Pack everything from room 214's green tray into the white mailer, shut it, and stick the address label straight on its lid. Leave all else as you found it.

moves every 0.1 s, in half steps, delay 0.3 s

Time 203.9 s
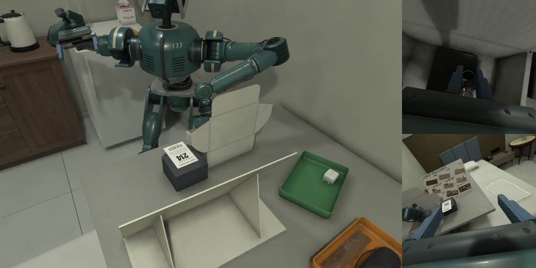C539 R394589471535530411406512467110e328605569 L515664435525587457413500450024e567589484

hold
hold
hold
hold
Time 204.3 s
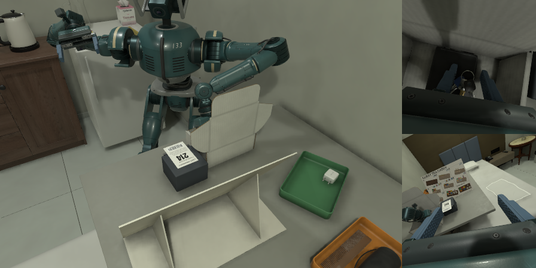C539 R394589471535530411406512467110e328605569 L515664435525587457413500450046e567589484

L500456500
L498410500
L496388502
L496390502500498500500e503456524
L494392502e495454522
L492390502498496500500e489454518
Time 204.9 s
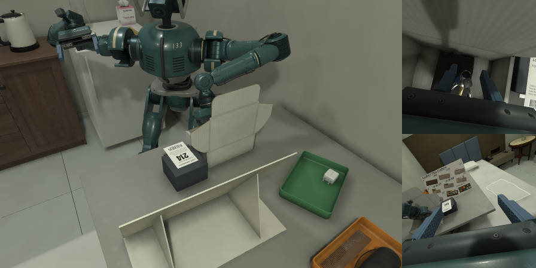C539 R394589471535530411406512467110e328605569 L514652435525587457413500450046e568586486

L494392502
L498390500500496498500
L506392498500496498500
L514394495498496498500
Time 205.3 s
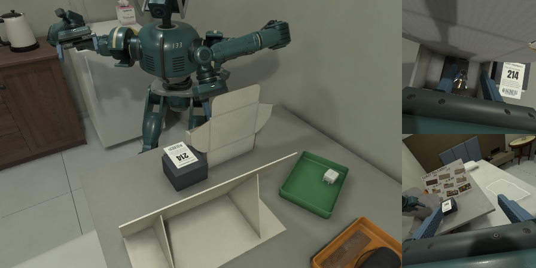C539 R394589471535530411406512467110e328605569 L513629435526586457414500449046e567577491

L530398489498494498500e495470522
L545406484498494498500e499476524
L565422476498494498500e511490522
L581442471498494498526e519502517
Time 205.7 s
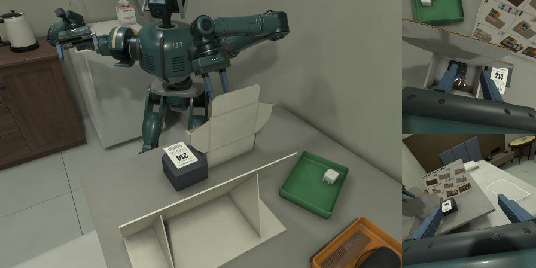C539 R394589471535530411406512467110e328605569 L515606435528586457416500446046e566570494

L593468465498492498500e527514517
L599490464498492498532e531524515
L601510462498494498500e535530515
L601524464498496498500
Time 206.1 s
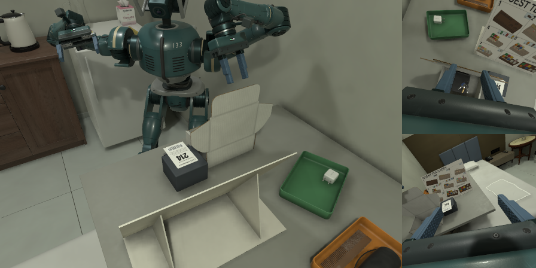C539 R394589471535530411406512467110e328605569 L529591430530585457418500443053e567568499

L597536466498496498500
L595546465498494498500
L591554467498494498500
L587556469498496498500
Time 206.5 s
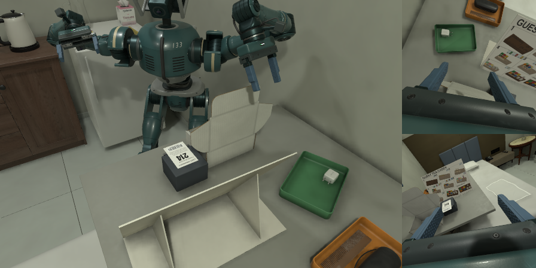C539 R394589471535530411406512467110e328605569 L550594422533584457421500439081e574573502

L583562469498496498500
L581566469498496500500
L579572471498496500500e516530509
L577574473498496498500
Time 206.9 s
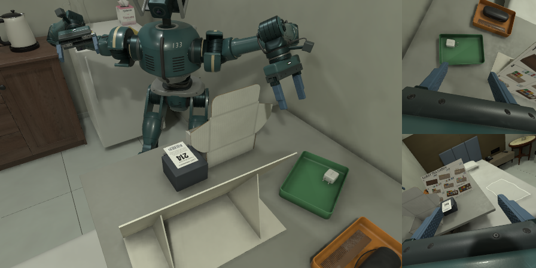C539 R394589471535530411406512467110e328605569 L569605416535584458423501437081e580582504

L573576473498496498500
L569580475498496500500
L567584476498496498500
L565586478498496498500
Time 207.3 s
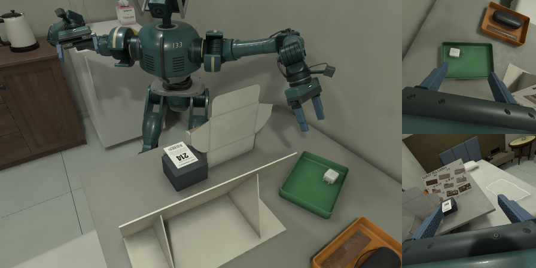C539 R394589471535530411406512467110e328605569 L586620410537583458425500434081e583589505

L561588478498496498500
L555582480498496500500
L534552487
hold
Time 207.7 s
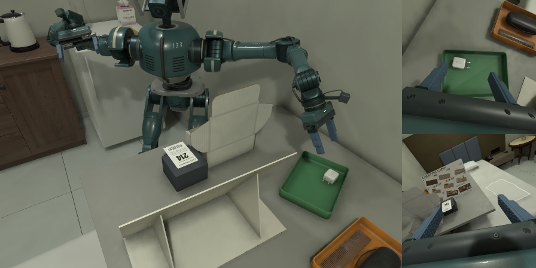C539 R394589471535530411406512467110e328605569 L600638405539582458427500432081e584595503

L498498500
hold
L500506500
L502538498
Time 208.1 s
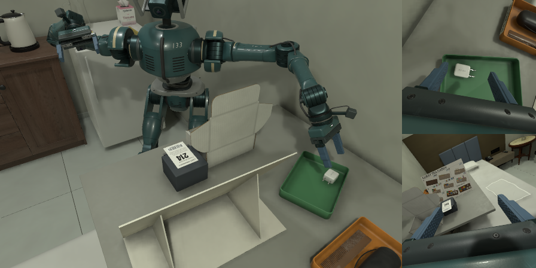C539 R394589471535530411406512467110e328605569 L606647403539582458428500431081e584599501

L506572494
L508584492
L508576492
L506556494
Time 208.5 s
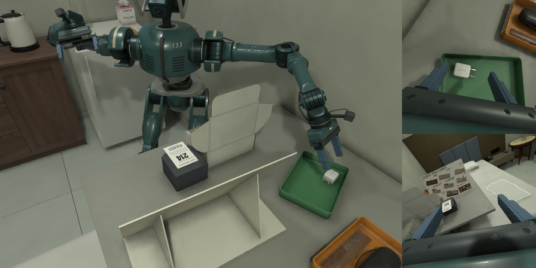C539 R394589471535530411406512467110e328605569 L607652402539582458427500431081e584600501

L504538496
L502520498
hold
hold
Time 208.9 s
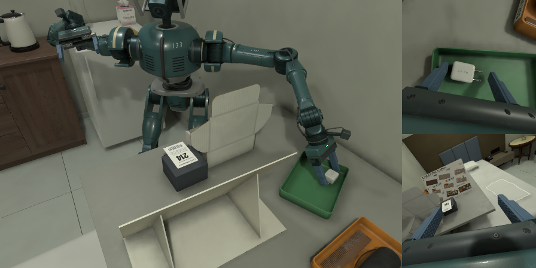C539 R394589471535530411406512467110e328605569 L608667401539582458427500431081e582604497

L500498500500500500460
L500500500500500500460
L500500500500500500460
L500500500500500500460
L500500500500500500460
